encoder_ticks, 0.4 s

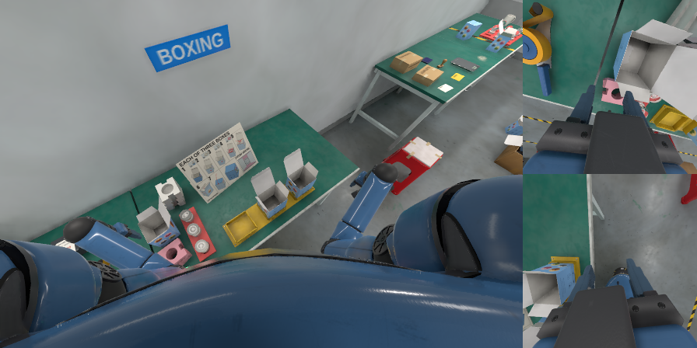R joints 43 3 110 0 -98 7, 385 -503 257, 18 -17 -97, -77 -64 -3, 60. L joints 56 2 108 0 -110 -18, 281 511 230, 0 -1 -100, 62 -78 1, 52. Torso joints 831. Base. Camera 97 -8 990, 50 -6 -87, -12 -99 0
2542,2080,3299,2049,930,2131,60,2687,2066,3274,2053,800,1848,52,831,0,0,2048

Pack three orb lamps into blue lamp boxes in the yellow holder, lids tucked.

2541,2079,3302,2049,929,2131,60,2689,2065,3274,2055,801,1847,52,831,18,6,1977
